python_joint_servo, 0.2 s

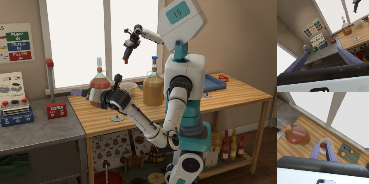R joints 111 75 -88 90 -103 92 41, 518 -534 335, 41 -22 -88, -48 -88 0, 23. L joints 5 65 52 91 116 -90 118, 426 482 452, 73 -63 -27, -67 -61 -41, 128. Torso joints 386. Base. Camera -25 1582 950, 19 -91 -38, -98 -21 1
right.servo_j([1.937, 1.315, -1.529, 1.579, -1.804, 1.602, 0.712])
right.gripper.move(0.023)
left.servo_j([0.087, 1.139, 0.913, 1.583, 2.017, -1.578, 2.061])
left.gripper.move(0.128)
torso.move(0.386)
base.move(0.000, 0.000, 0.000)

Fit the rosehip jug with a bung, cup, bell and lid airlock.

right.servo_j([1.939, 1.206, -1.503, 1.529, -1.781, 1.615, 0.695])
right.gripper.move(0.018)
left.servo_j([0.087, 1.138, 0.913, 1.583, 2.017, -1.578, 2.060])
